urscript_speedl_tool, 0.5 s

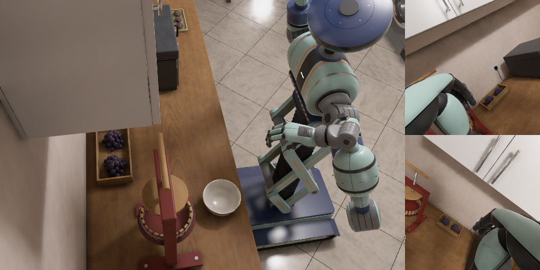R 241 716 1060, 0 100 0, -99 0 -17, 96, tips 15 -12 123, 21 106 124, 4 106 125, -13 107 122. L 286 1026 718, -34 93 17, 90 37 -22, 53, tips 15 -9 125, 21 -78 126, 4 -77 126, -12 -76 122. Camera 1450, 4 81 58, 100 -4 0

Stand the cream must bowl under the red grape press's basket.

speedl(in_tool([0.000, 0.000, 0.000, 0.00, 0.00, 0.00]), a=5) # right
rq_move(0) # right
set_thumb([0.000, 0.000, 0.000]) # right
set_index([0.000, 0.000, 0.000]) # right
set_middle([0.000, 0.000, 0.000]) # right
set_ring([0.000, 0.000, 0.000]) # right
speedl(in_tool([-0.069, 0.045, 0.208, 0.24, 0.11, 0.29]), a=5) # left
rq_move(158) # left
set_thumb([0.000, -0.011, 0.000]) # left
set_index([0.000, 0.000, 0.000]) # left
set_middle([0.000, -0.001, -0.001]) # left
set_ring([0.000, 0.000, 0.000]) # left
